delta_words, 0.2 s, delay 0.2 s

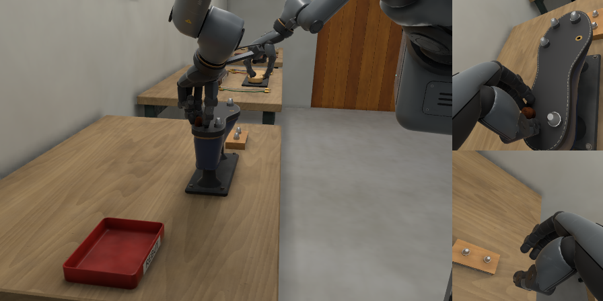R 110 198 1268, 0 100 0, -93 0 35, 29, tips 17 24 124, 26 69 125, 6 69 125, -13 40 67. L -50 240 870, 0 100 1, 56 0 -83, 24, tips 17 -27 123, 25 -68 125, 6 -67 125, -13 -40 66. Base. Camera 416, 1 34 94, 100 -2 0

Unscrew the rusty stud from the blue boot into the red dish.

R right 0 close 1t500500500i500500500m500500500r500499501 L down 3 near 1 tipaway 0 close 10t500493500i500501499m500507500r500500500 B500500500
